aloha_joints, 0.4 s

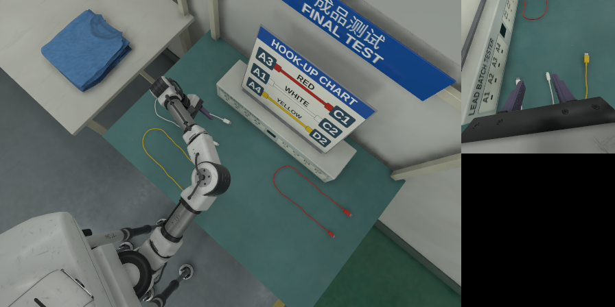R joints -14 111 -106 86 92 -114 -31, 649 345 129, 36 -56 -75, -84 -55 1, 55. Torso joints 567. Base. Camera 561 1 1141, 11 19 -98, 87 -50 0
[-0.243, 1.930, -1.848, 1.499, 1.607, -1.981, -0.541, 0.50, 0.567, 0.000, 0.000, 0.000]

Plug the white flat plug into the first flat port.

[-0.384, 1.826, -2.035, 1.165, 1.487, -1.863, -0.736, 0.50, 0.568, 0.000, 0.000, 0.000]
